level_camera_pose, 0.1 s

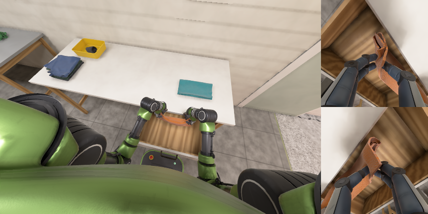R 203 738 291, -1 100 1, 56 2 -83, 2, tips 0 -15 145, 12 4 147, -12 4 147. L 0 738 337, 1 100 1, 85 -2 53, 1, tips 0 16 144, 12 -2 146, -12 -2 146. Base. Camera 1583, 0 88 48, 100 0 0
R551684323499600501556502417002t500500500i500500500m500500500 L500685334501600501585498553001t500500500i500500500m500500500 B500500500

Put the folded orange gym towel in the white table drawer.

R552688326499600501556502417000t500517493i500486493m500488494 L501687338502600501585498553000t500487495i500512494m500510494
